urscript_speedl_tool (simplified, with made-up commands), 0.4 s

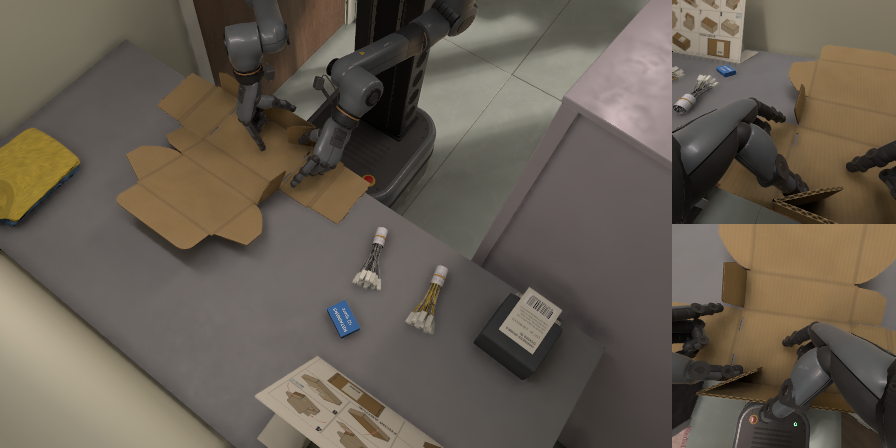R -130 1103 811, 61 80 3, -67 53 -53, 69, tips 18 -11 122, 29 105 124, 6 44 75, -13 40 67. L -66 1113 717, -61 79 6, 4 -5 100, 69, tips 17 11 122, 29 -105 124, 6 -44 75, -13 -40 67. Base. Camera 1146, 1 89 45, 100 -1 0

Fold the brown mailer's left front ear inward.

right: speedl(in_tool([0.000, 0.000, 0.000, 0.00, 0.00, 0.00]), a=5)
right: rq_move(79)
right: set_thumb([0.000, 0.000, 0.000])
right: set_index([0.000, 0.000, 0.000])
right: set_middle([0.000, 0.000, 0.000])
right: set_ring([0.000, 0.000, 0.000])
left: speedl(in_tool([-0.037, -0.047, -0.059, -0.13, 0.00, 0.23]), a=5)
left: rq_move(69)
left: set_thumb([0.002, -0.003, -0.001])
left: set_index([0.000, 0.000, 0.000])
left: set_middle([0.000, 0.000, 0.000])
left: set_ring([0.000, 0.000, 0.000])
set_base([0.000, 0.000, 0.000])
